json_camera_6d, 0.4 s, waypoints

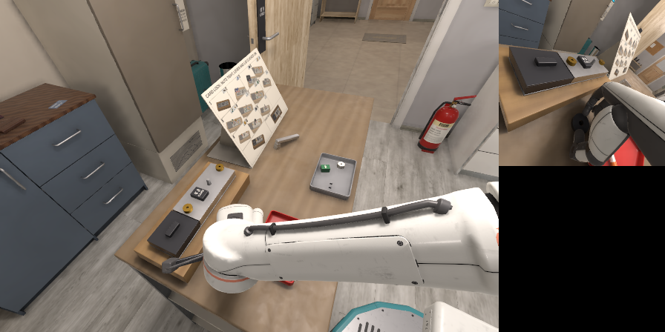R -39 218 608, 6 71 70, -8 -70 71, 22, tips 24 37 154, 24 97 156, 9 64 89, -14 60 80, -31 60 72. Base. Camera 581, -7 -71 -70
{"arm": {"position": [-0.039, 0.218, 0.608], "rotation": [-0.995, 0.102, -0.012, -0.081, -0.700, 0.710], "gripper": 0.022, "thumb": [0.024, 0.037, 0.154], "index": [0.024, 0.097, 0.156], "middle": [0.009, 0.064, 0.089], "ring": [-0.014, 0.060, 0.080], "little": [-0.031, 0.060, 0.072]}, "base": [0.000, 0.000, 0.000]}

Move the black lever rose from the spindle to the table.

{"arm": {"position": [-0.039, 0.218, 0.608], "rotation": [-0.994, 0.104, -0.014, -0.083, -0.701, 0.708], "gripper": 0.025, "thumb": [0.023, 0.034, 0.154], "index": [0.024, 0.099, 0.156], "middle": [0.009, 0.064, 0.088], "ring": [-0.015, 0.060, 0.079], "little": [-0.031, 0.059, 0.072]}, "base": [0.000, 0.000, 0.000]}
